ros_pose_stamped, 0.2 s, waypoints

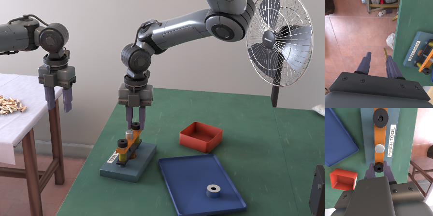R 339 -52 103, 0 0 -100, -21 98 0, 26. L 284 168 153, 0 0 -100, 0 -100 0, 44. Base. Camera -756 -457 702, 87 26 -42, 30 -95 3
right_pose: {position: {x: 0.3394, y: -0.0519, z: 0.1032}, orientation: {x: 0.106, y: -0.994, z: 0.000, w: 0.002}}
right_gripper: {position: 0.0263}
left_pose: {position: {x: 0.2842, y: 0.1680, z: 0.1530}, orientation: {x: -1.000, y: -0.001, z: -0.001, w: 0.000}}
left_gripper: {position: 0.0441}
base: {forward: 0.0000, left: 0.0000, turn_left: 0.000}

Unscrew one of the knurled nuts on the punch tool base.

right_pose: {position: {x: 0.3403, y: -0.0521, z: 0.1051}, orientation: {x: 0.335, y: -0.942, z: 0.001, w: 0.001}}
right_gripper: {position: 0.0161}
left_pose: {position: {x: 0.2842, y: 0.1679, z: 0.1530}, orientation: {x: -1.000, y: -0.002, z: -0.001, w: 0.000}}
